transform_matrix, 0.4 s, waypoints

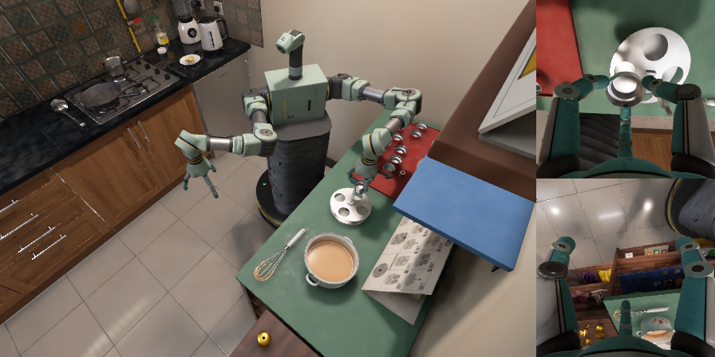R 427 -485 188, 0 0 -100, 0 100 0, 142, tips 0 -82 147, 71 41 147, -71 41 147. L 535 163 129, 0 0 -100, 96 -28 0, 53, tips 0 35 146, 31 -17 146, -29 -17 146. Base. Camera 1181 -296 1069, -63 6 -77, 18 98 -6
right matrix: -1.000 0.000 -0.002 0.427 0.000 1.000 0.001 -0.485 0.002 0.001 -1.000 0.188; gripper: 0.142; thumb: 0.000 -0.082 0.147; index: 0.071 0.041 0.147; middle: -0.071 0.041 0.147
left matrix: 0.284 0.959 -0.001 0.535 0.959 -0.284 0.003 0.163 0.002 -0.002 -1.000 0.129; gripper: 0.053; thumb: 0.000 0.035 0.146; index: 0.031 -0.017 0.146; middle: -0.029 -0.017 0.146
base: 0.000 0.000 0.000

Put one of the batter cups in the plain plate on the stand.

left matrix: 0.285 0.959 -0.002 0.534 0.959 -0.285 0.003 0.164 0.002 -0.002 -1.000 0.102; gripper: 0.037; thumb: 0.000 0.028 0.144; index: 0.021 -0.011 0.143; middle: -0.020 -0.012 0.143
